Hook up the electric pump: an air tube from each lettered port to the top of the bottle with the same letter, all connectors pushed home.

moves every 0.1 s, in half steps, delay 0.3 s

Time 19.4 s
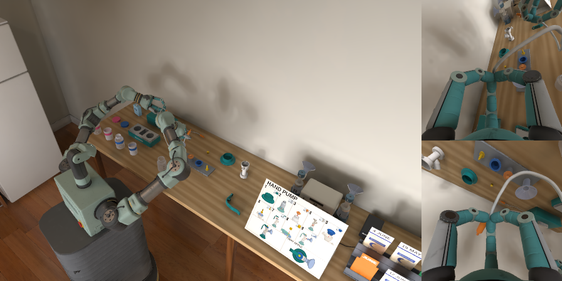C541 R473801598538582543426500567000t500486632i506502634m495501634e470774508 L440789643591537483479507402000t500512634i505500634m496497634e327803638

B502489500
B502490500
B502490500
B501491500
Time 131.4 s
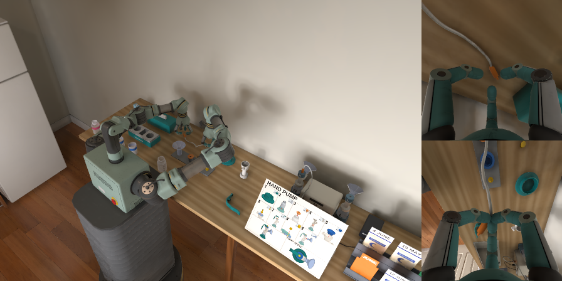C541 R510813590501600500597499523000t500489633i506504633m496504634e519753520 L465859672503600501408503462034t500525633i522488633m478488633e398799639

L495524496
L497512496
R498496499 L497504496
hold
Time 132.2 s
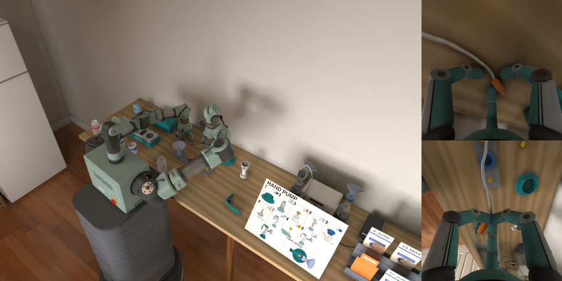C541 R510813590501600500597499523000t500489633i506504633m496504634e519753520 L466870671501600500405501468033t500525632i522488633m479488633e404804636

L498500495t500496500i496502500m504502500
Lt500497500i496502500m504502500
Lt500497500i496502500m504502500
L496500494t500497500i496502500m504502500
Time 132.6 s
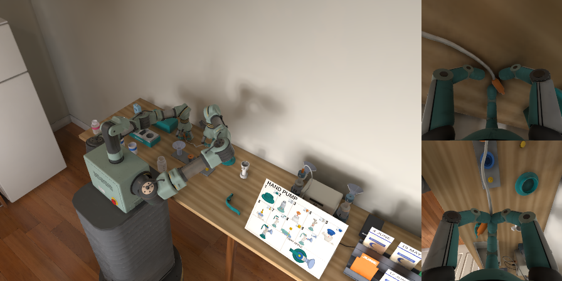C541 R510813591501600500597499523000t500489633i506504633m496504634e519753520 L466870671501600500405501468027t500522632i519489632m482490632e404804636

Lt500497500i496502500m504502500
Lt500497501i496502501m504502501
Lt500496501i496502501m504502501
Lt500501500i496503500m499500500
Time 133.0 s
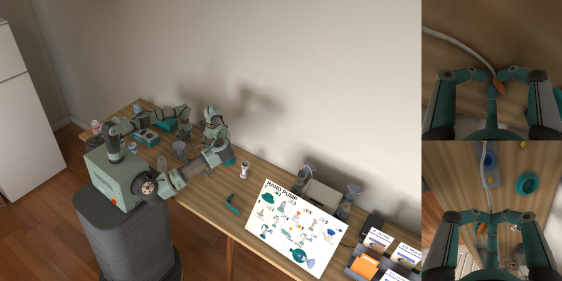C541 R510813591501600500597499523000t500489633i506504633m496504634e519753520 L466870671501600500405501468018t500518632i514492632m486492632e404804636

Li496503500m499500500
Li495503500
hold
Li496502500
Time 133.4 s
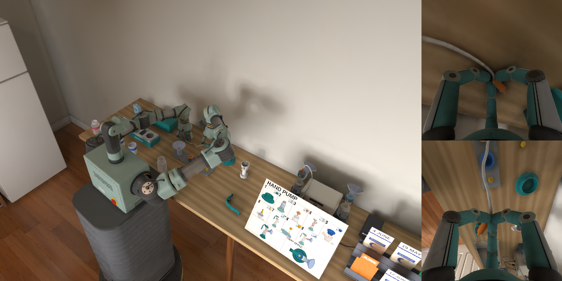C541 R510813590501600500597499523000t500489633i506504633m496504634e519753520 L466870671501600500405501468012t500516632i510494633m488492633e404804636

Li496502500
Lt500495498i494504495m507504496
Lt500485491i483510483m519511485
Lt500477483i476514468m527516471
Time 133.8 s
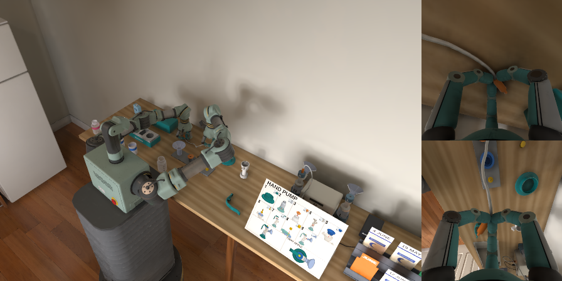C541 R510813590501600500597499523000t500489633i506504633m496504634e519753520 L466870670501600500405501468009t500518632i505497632m488493632e404804636

Lt500478483i475514469m525515473
Lt500482488i478512476m521513480
Lt500484489i480512479m519512482
Li479512478
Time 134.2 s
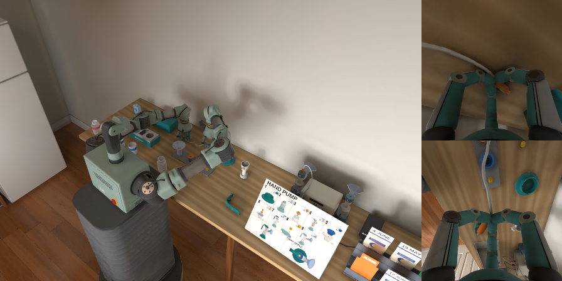C541 R510813591501600500597499523000t500489633i506504633m496504634e519753520 L466870671501600500405501468000t500513630i502499630m493495629e404804636

Lt500483489m520513481
hold
L497494496t500483488i478513477m520513480
L498482495t500480485i475515472m523515475
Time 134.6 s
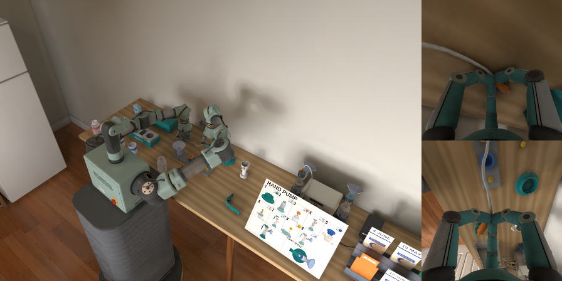C541 R510813591501600500597499523000t500489633i506504633m496504634e519753520 L466870671501600500405501468000t500513631i502498631m493495630e404804636

L502468492t500479483i474515469m524516473
L504448487t500482487i477513475m521514478
R498494499502500501500 L506432483501502498500i478513476m521513479
R500486500508500502500 L505414480503508499500
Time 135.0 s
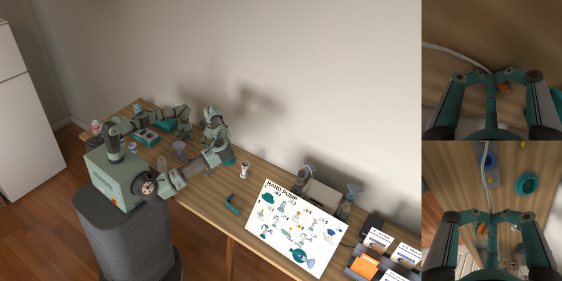C541 R510813591501600500597499523000t500489633i506504633m496504634e519753520 L466869670501600500405501468000t500512631i502498631m493495631e404804636

R504476506516500503500 L504396478504518495500
R509462513530502508500 L502376472510532494500
R513450520541502511500 L500362469512544493500
R515438525551502514500 L496356467517554493500
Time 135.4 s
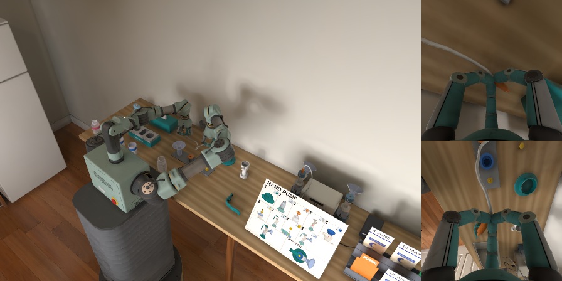C541 R510812591500600502597499523000t500489633i506504633m496504634e519753520 L467858668501600501405501470000t500512632i502498632m493494631e402799638

R516434526556502514500 L496356467519558494500
R517432528557502515500 L496356467521560493500
R518432531559502515500 L497358470523560493500
R517430533559502515500 L496358471524560496500
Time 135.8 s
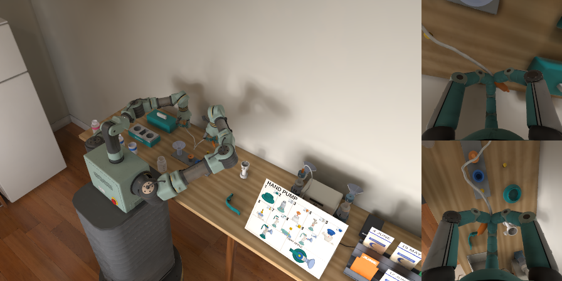C541 R512804595494597525598500522000t500489633i506504633m496504634e523756512 L468836664507599508400507495000t500512632i502498632m493494631e396787641

R517430533561502516500i482490484m517489483 L494360471525560499500
R517428533561502516500i483490484 L494358471525560499500
R517428533563500517500 L494360471527560500500
R517428533562500519500t500514490i482490483m518488482 L494360471528560502500
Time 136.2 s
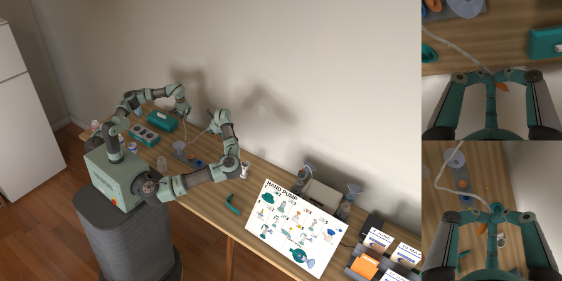C541 R515792602487582556598501521000t500489633i506504633m496504634e528762502 L468812659514597518405508531000t500512632i502498632m493494631e391772642

R517432533558500517500t500515489i481489481m519488480 L496366471528556502500
R515440529552502516500t500517486i478487477m521486476 L497380474525550503500
R510452525543502512500t500519485i476486475m523485474 L496402480521540503500
R506464519533500509500t500515489i480489481m519488480 L495428487516530503500
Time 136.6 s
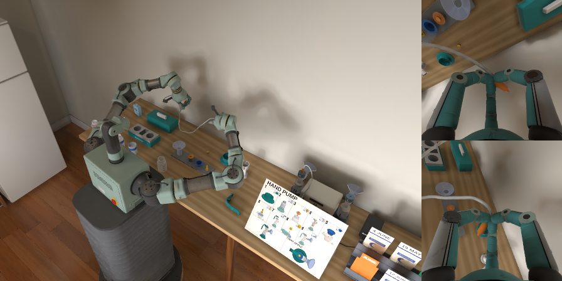C541 R518780608480555581598503521000t500489633i506504633m496504634e531772496 L468789655522594526422501563000t500512632i502498632m493494631e387757639

R505474513524500505500t500513491i483490485m517489484 L495448491513520502500
L496470494
hold
R496496500i483490484
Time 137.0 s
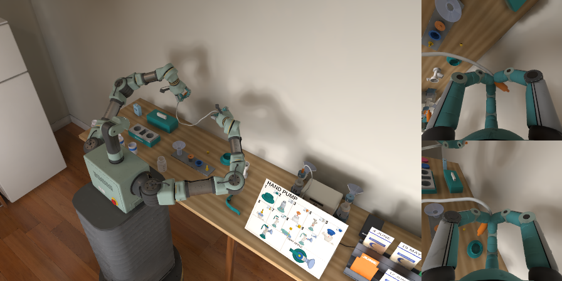C541 R521772613478533592597505522000t500489633i506504633m496504634e532780494 L468773652527591532438491578000t500512632i502498632m493494631e386746634

Rm517489483
R496496498
hold
hold
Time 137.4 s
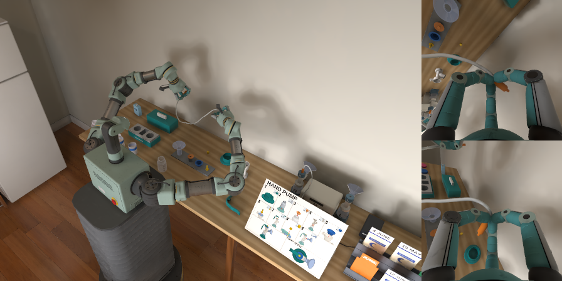C541 R521770614477529593597505522000t500489633i506504633m496504634e533782494 L468770651528590533441489580000t500512632i502498632m493494631e385743633

L496498500500502500500
R494496499
L496500500
hold
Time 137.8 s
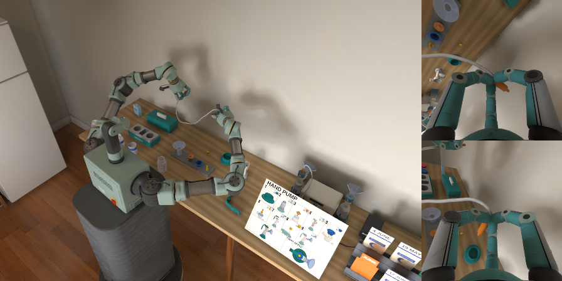C541 R521770613477529593597505522000t500489633i506504633m496504634e533782494 L468770651528590533441489580000t500512632i502498632m493494631e385743633

hold
hold
hold
B500498500
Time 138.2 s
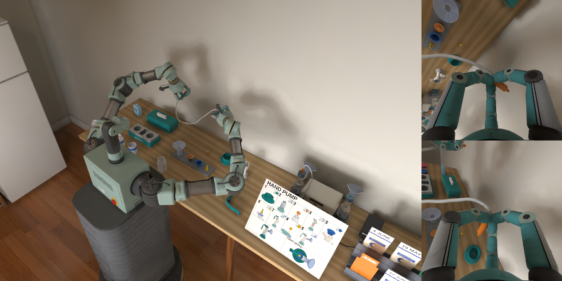C541 R521770614477529593597505522000t500489633i506504633m496504634e533782494 L468771652528590533442489580000t500512632i502498632m493494631e385744633

B499492500
B498484501
B497475502
B497468503
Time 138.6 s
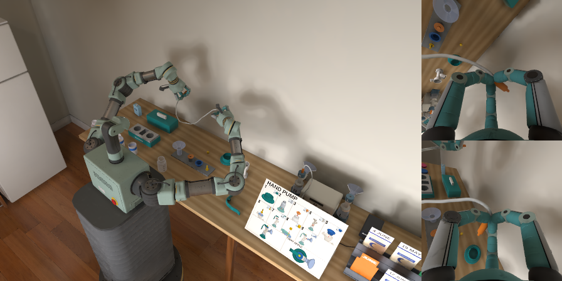C541 R521770613477529593597505522000t500489633i506504633m496504634e533782494 L468771651528590533442489580000t500512632i502498632m493494631e385744633

B496460503
L503496495 B496454503
B495448503
B495443504
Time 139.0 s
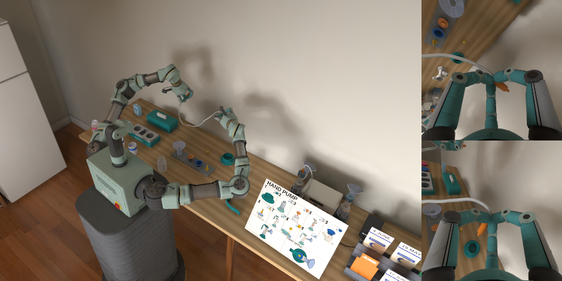C541 R527770607477529593597505523000t500489633i506504633m496504634e539782488 L473771644528590533441489580000t500512632i502498632m493494631e391744627

B494438504
B494434504
B493431504
B493429505
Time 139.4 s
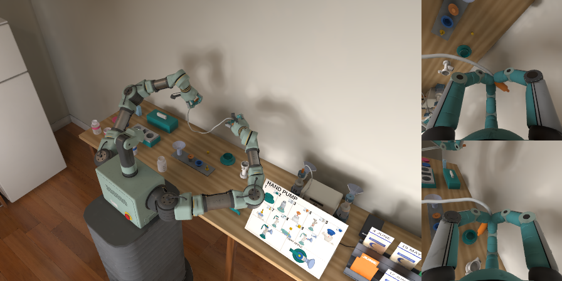C541 R541770593476529593597505524000t500489633i506504633m496504634e553782475 L487771630528590533440489579000t500512632i502498632m493494631e403744612

B493428505
B493428505
B493429505
B493431505
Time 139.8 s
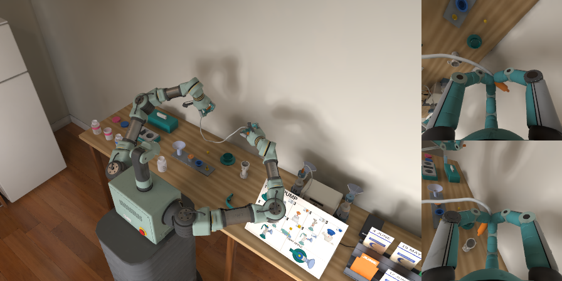C541 R559770574475529592597505525000t500489633i506504633m496504634e572782458 L505771611527590533439489579000t500512632i502498632m493494631e421744593

B494434504
B494437504
B495441504
B495447504
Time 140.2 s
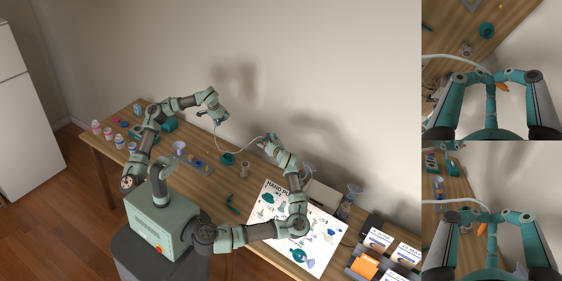C541 R578770556474529592596505526000t500489633i506504633m496504634e592782440 L523771592527590534438489578000t500512632i502498632m493494631e439744572

B495453503
B496460503
B497466502
B498474502
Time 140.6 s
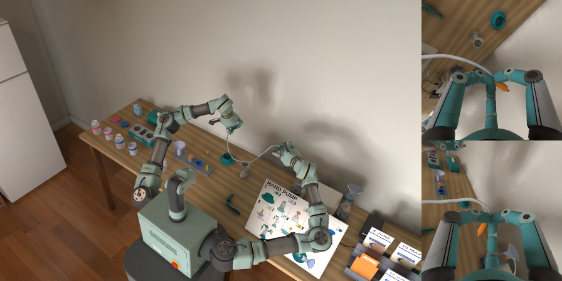C541 R594770541473529592596505527000t500489633i506504633m496504634e609782425 L538771576526590534437489577000t500512632i502498632m493494631e455744556

B498482501
B499490501
B500494500
R493496501 B503490500
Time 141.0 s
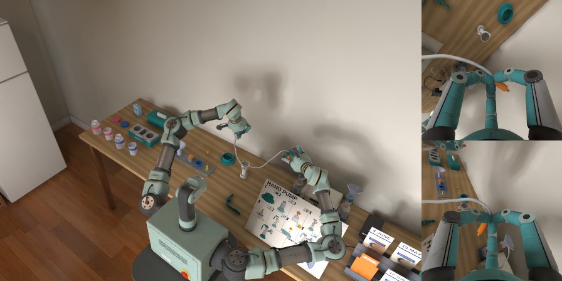C541 R602770533472529592596505528000t500489633i506504633m496504634e620782416 L547771568526590534437489577000t500512632i502498632m493494631e464744546

B506480500
B510468500
B513457500
Li477513476 B516448500
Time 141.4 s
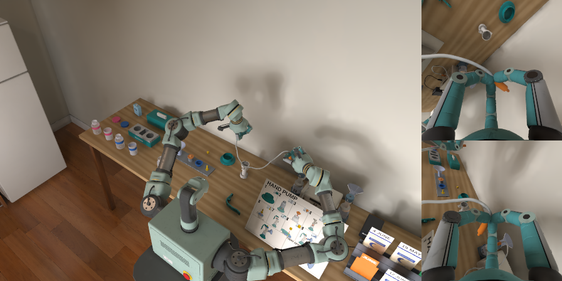C541 R603770532472529591596504528000t500489633i506504633m496504634e623782414 L548771567526590534437490577000t500512632i502498632m493494631e467744544

B518441500
Lm521514479 B519437500
B519435501
B519435501
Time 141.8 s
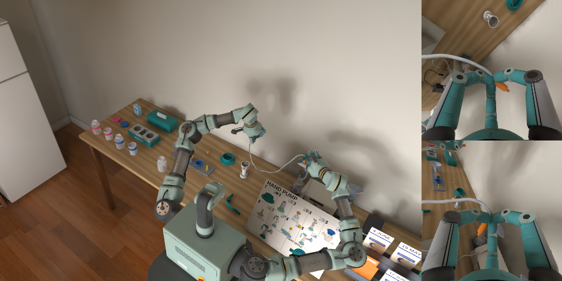C541 R622770525472529592596505528000t500489633i506504633m496504634e638782408 L567771560526590534437489577000t500512632i502498632m493494631e483744538

B519437500
B518441500
B516447500
B514455500
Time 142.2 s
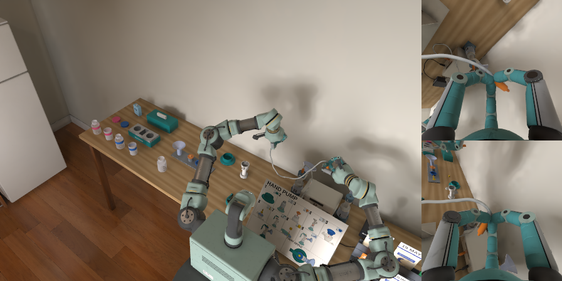C541 R647770516472529591596505528000t500489633i506504633m496504634e663782399 L591771550526590534437489577000t500512632i502498632m493495631e507744528

B511465500
B507476500
B503488500
hold
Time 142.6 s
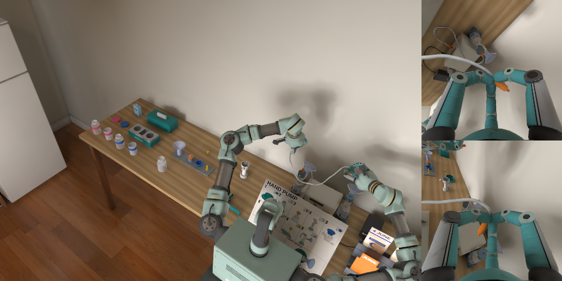C541 R668770508472529592596505528000t500489633i506504633m496504634e684782391 L612771542526590535437489577000t500512632i502498632m493495631e528744520

hold
hold
Li477513475
hold
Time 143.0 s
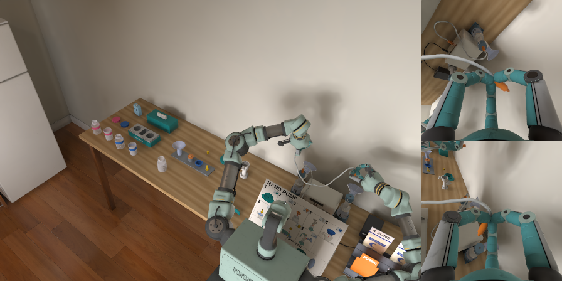C541 R671770506472529591596505528000t500489633i506504633m496504634e690782388 L615771541526590534437489577000t500512632i502498632m493495631e534744518

hold
hold
hold
hold
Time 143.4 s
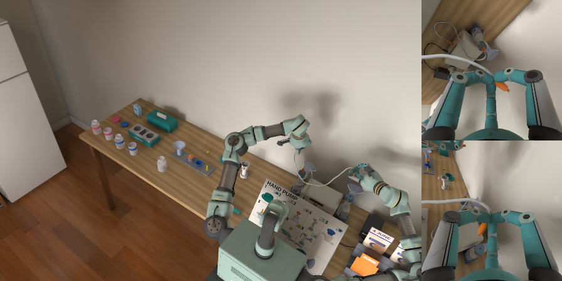C541 R671770506472529591596505528000t500489633i506504633m496504634e690782388 L616771541526590534437489577000t500512632i502499632m493495631e534744518

hold
hold
hold
hold
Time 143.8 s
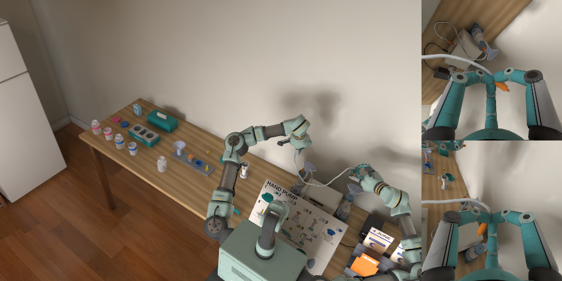C541 R671770506472529591596505528000t500489633i506504633m496504634e690782388 L616771541526590534437489577000t500512632i502499632m493495631e534744518

Le500484491
Le495468482
Le490456475
Le493454472
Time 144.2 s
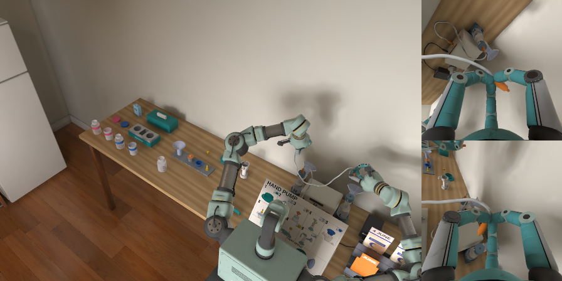C541 R671770506472529591596505528000t500489633i506504633m496504634e690782388 L616771541526590534437489577000t500512632i502499632m493495631e534744518

Le495454469
Le499454466
Le501456465
Le505456462
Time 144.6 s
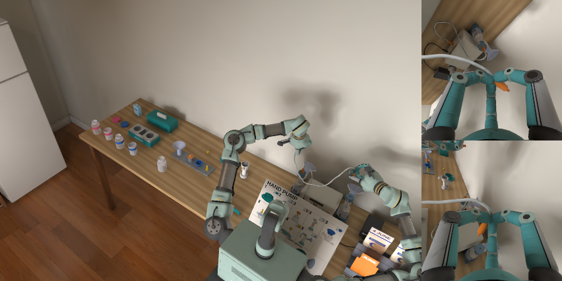C541 R671770506472529591596505528000t500489633i506504633m496504634e690782388 L616771541526590534437489577000t500512632i502499632m493495631e532737514

L497496496e508456461
Le510460461
hold
hold
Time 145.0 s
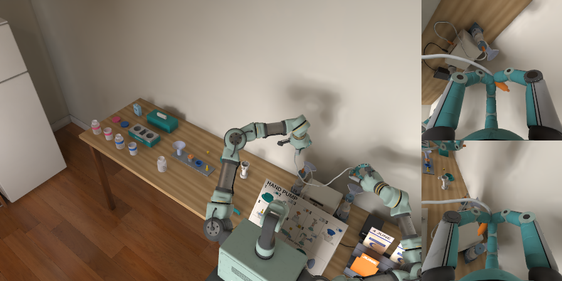C541 R671770506472529591596505528000t500489633i506504633m496504634e690782388 L616771541526590534437489577000t500512632i502499632m493495631e531729508

hold
hold
hold
hold
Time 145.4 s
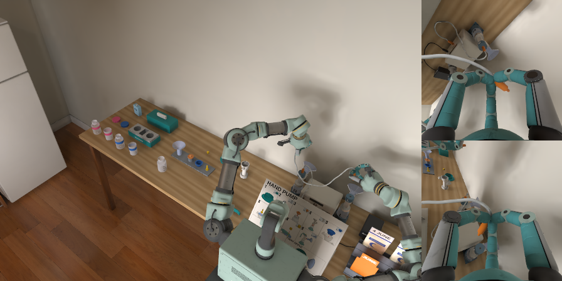C541 R671770506472529592596505528000t500489633i506504633m496504634e690782388 L616771541526590534437489577000t500512632i502499632m493495631e531723503

R494510504500502500500 L497528496493500505500
R490524511500504500500 L498560495487500509500
R489540517 L500590491480502515500
R489544522500506500500 L503600490480502515500
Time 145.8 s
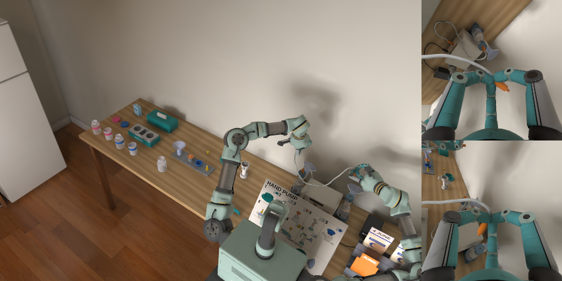C541 R671770506472529591596505528000t500489633i506504633m496504634e690782388 L616771541526590534437489577000t500512632i502499632m493495631e531723503

R492546521500506500500 L503606486480502515500
R490548520500506500500 L502610481480500515500
R491552518499506502500 L500616473479500516500
R490554520499506502500 L499620470479500516500e546556525
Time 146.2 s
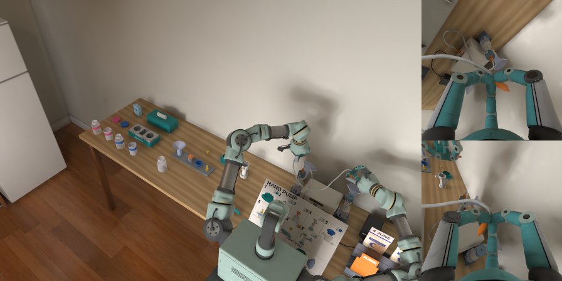C541 R670777509474529592597505525000t500489633i506504633m496504634e690785389 L616785540519595524438492578000t500512632i502499632m493495631e535728507

R491548518497506501500 L498608472482500514500
R493538514498506499500 L496590476487500509500
R495530511 L494572479490500506500
R494528508500504500500 L493570479493500505500
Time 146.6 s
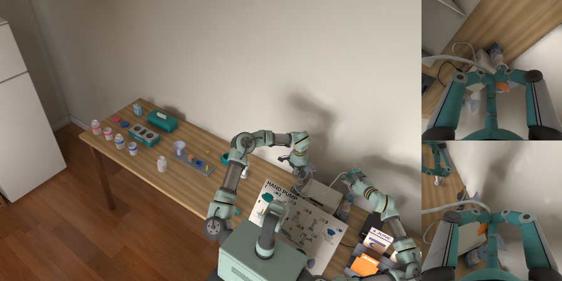C541 R669786513477529593597506522000t500489633i506504633m496504634e690789391 L616805535510599513439496579000t500512632i502499632m493495631e541737512

R495530511 L491584478494500504500
R494536513 L490602475
R496538513 L488614474
R494534513 L486614473
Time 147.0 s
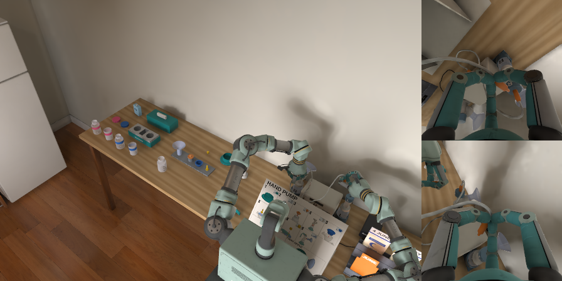C541 R669792515480530593598506519000t500489633i506504633m496504634e689791392 L616819531505600507439498579000t500512632i502499632m493495631e544743514

R498528508 L488604474
R500522504 L493592474
R508518502 L497576474500500500500
R514516503 L504564473
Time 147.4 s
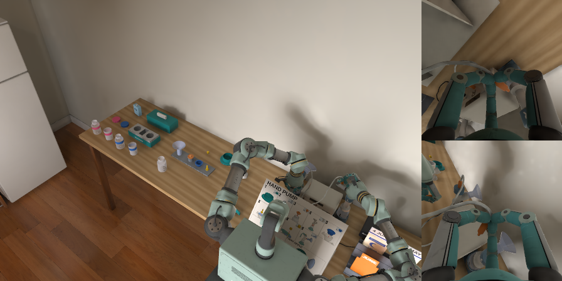C541 R669798517480530593598506519000t500489633i506504633m496504634e689795393 L614838527505600505439499579000t500512632i502499632m493495631e545752518

R529518501 L514546471
R537518498 L524532469
R544520492 L533520469
R544518488 L537516469
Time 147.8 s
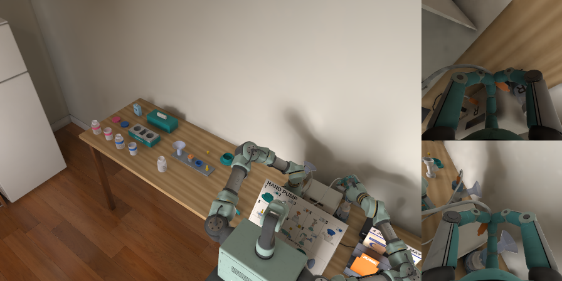C541 R671802518480530593598506519000t500489633i506504633m496504634e689797394 L614851523505600505439499579000t500512632i502499632m493495631e548759520

R540514486 L538514472
R531510486 L533512474
R524506487 L528512478
R517504488 L523512480
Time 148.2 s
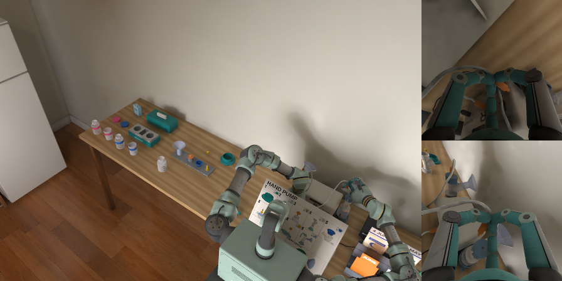C541 R678806517480530593598506519000t500489633i506504633m496504634e689799393 L620856518504600505439498579000t500512632i502499632m493495631e554763519

L515508487
R502498496 L506502492
hold
hold
